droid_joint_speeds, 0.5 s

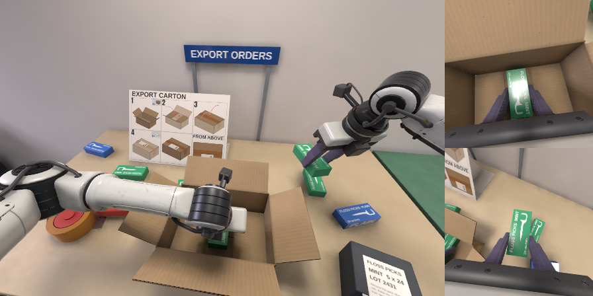R joints 73 49 -58 104 -111 91 34, 555 -239 1024, 38 9 -92, 22 -97 0, 51. L joints 73 22 -92 117 -132 90 92, 424 30 878, 39 -3 -92, -7 -100 0, 50. Torso joints 389. Base. Head 4 38. Camera 156 6 1371, 79 5 -61, 7 -100 0

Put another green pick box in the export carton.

[0.05, 0.03, 0.11, 0.11, 0.22, 0.12, 0.18, 0.64, 0.12, 0.00, 0.11, 0.07, 0.16, 0.11, 0.00, 0.52, 0.001, 0.000, 0.000, 0.000, 0.00, 0.00]
